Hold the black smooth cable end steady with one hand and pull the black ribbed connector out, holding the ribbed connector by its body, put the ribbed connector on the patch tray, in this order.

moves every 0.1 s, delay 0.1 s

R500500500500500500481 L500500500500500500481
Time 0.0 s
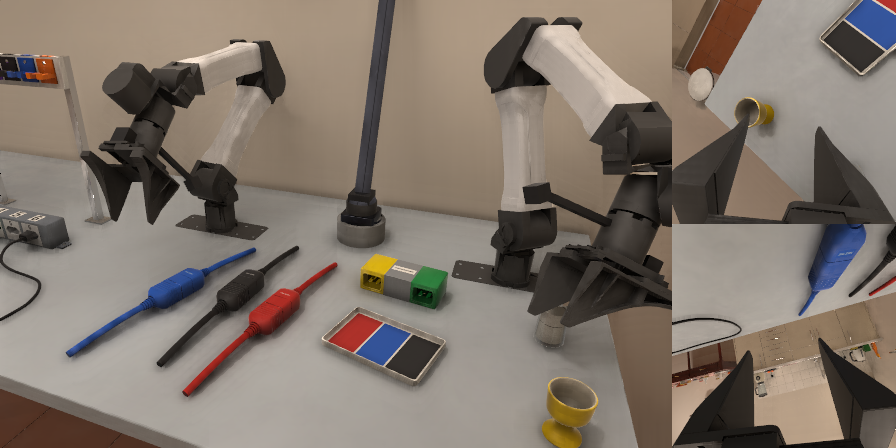C524 R419583431480566428594492467075 L567585368454579460495543590075

R502501498502500498500 L495495503500503498500
R505503495506499495500 L487488509501507495500
R509504492510499493500 L473485517501514488500
R512503490512499491500 L459487525500521482500
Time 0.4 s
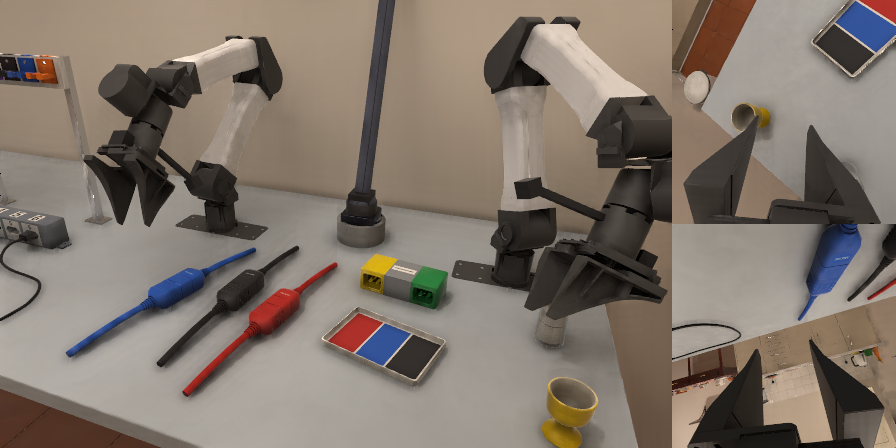C524 R421584429485572433594489467056 L562583372456583466506541591056

R513504489514499491500 L449492531498526478500
R513505489515499491500 L445498535496528476500
R514505488516499491500 L443501536494529475500
R514506488516500491500 L442503537492530475500
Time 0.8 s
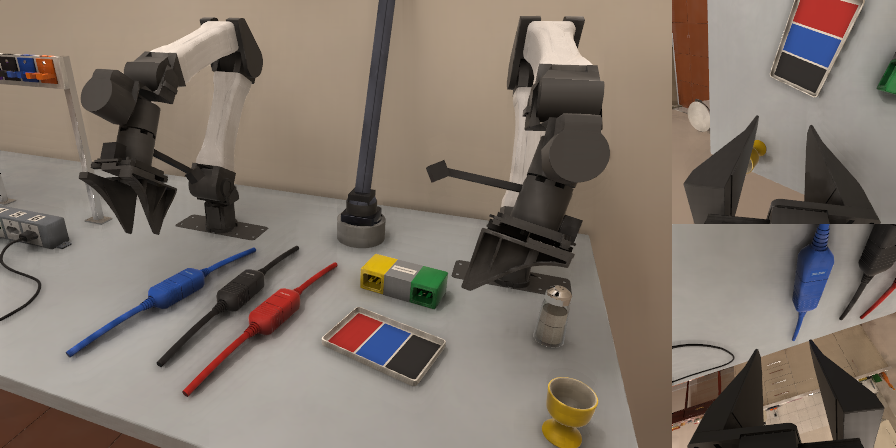C524 R426587425496585448593484467056 L540582385472593476551536578056

R514506488517500492500 L442505536489530477500
R514506490517500493500 L443507535487529478500
R513505489517500494500 L442509535485529480500
R513505489517500495500 L440510535483530481500
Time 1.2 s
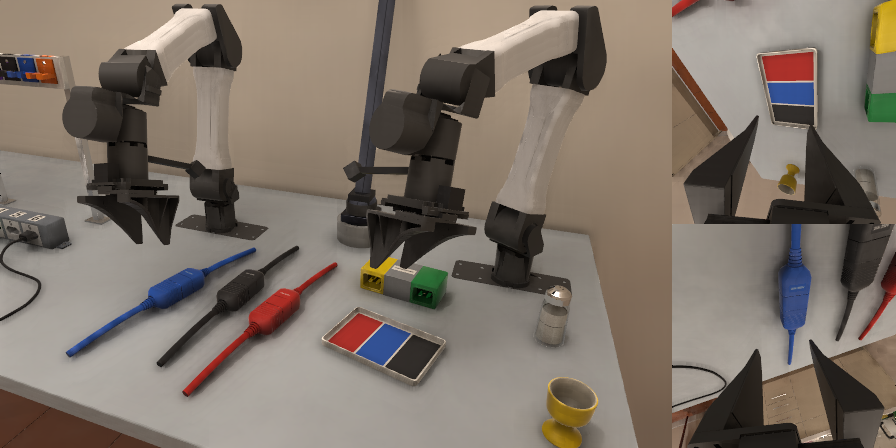C524 R432589421505595468591483463056 L517585398489594467586526544056

R513505489517500496500 L441510535481529483500
R513506489518499496500 L440510535479529486500
R513506489518499497500 L440511535478530488500
R513506488519500497500 L439512535477531490500
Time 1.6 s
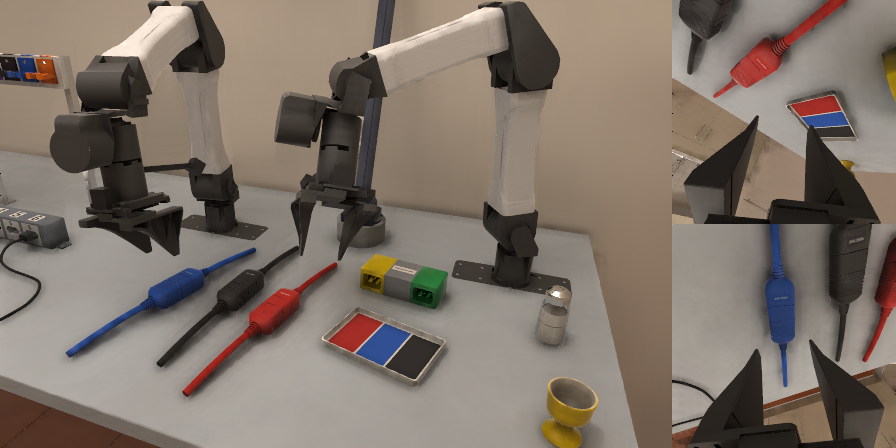C524 R437591417511599491591486461056 L494588411489584447599514501056

R513506489518500498500 L441511532477528493500
R512506490517500499500 L448509528480524496500
R510505492514499500500 L459507523484520498500
R508504493512499500500 L469506517488515499500
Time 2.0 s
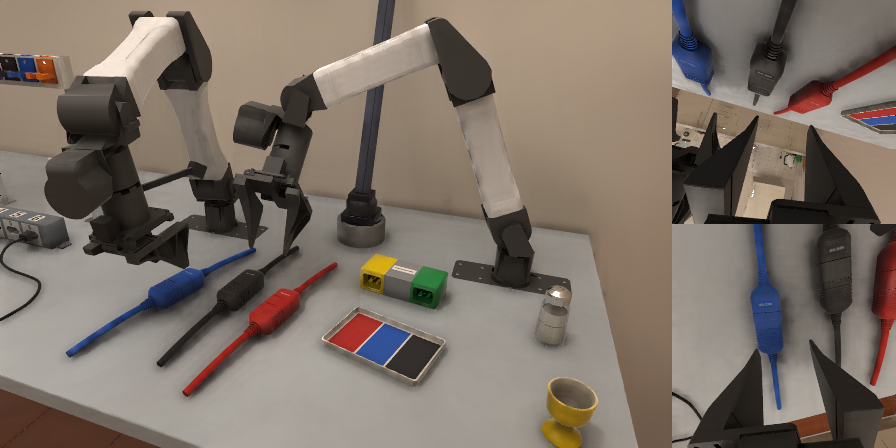C524 R441593413513598513591493459056 L474592422473569433594503466056

R505503495508500501500 L481504510492509500500
R503503497
L495500501498501500500
R500502499501500500500 L497501500
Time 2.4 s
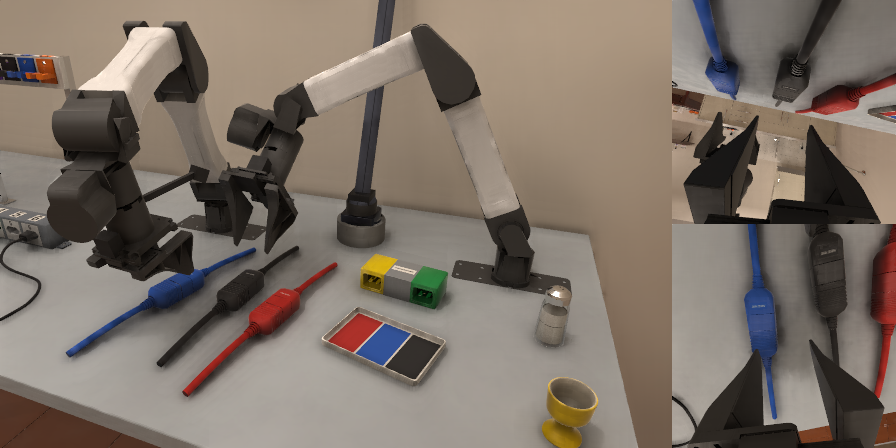C524 R443593412513597519591496459056 L470592424468565431591501459056

hold
hold
R506502499 L498505499
R515504499502499500500 L498512498500501498500
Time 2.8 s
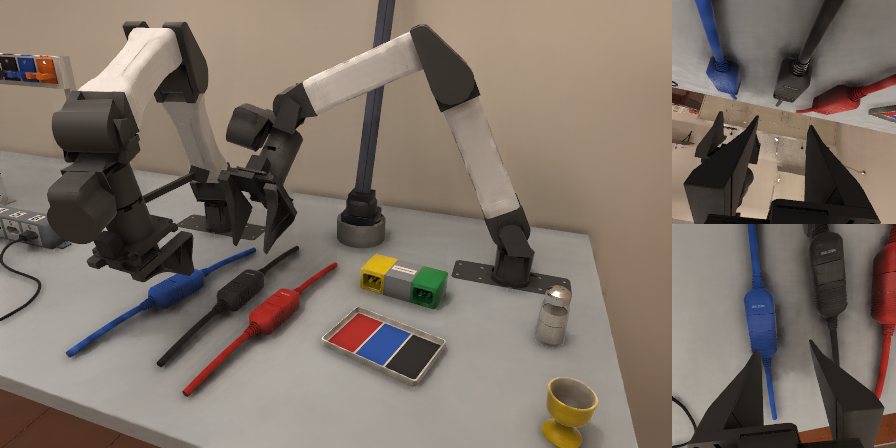C524 R443593412513597519591496459056 L469593424468565431591501459056

R527507499503499500500 L498518497500502498500
R536510499504499500500 L500523497501503497500
R539514499505500500500 L501526495
R536519500506500501500 L501526495501501497500
